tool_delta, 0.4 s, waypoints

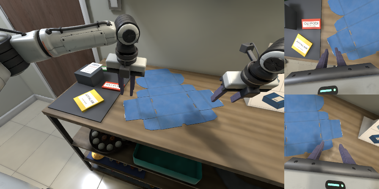R 327 353 368, 9 90 42, 99 -6 -9, 65. L -65 353 410, -9 98 16, 99 11 -9, 28. Base. Head 20 42. Camera 473, 0 67 74, 100 0 0

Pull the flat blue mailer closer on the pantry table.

R592496581509525483443 L549502544503500482472
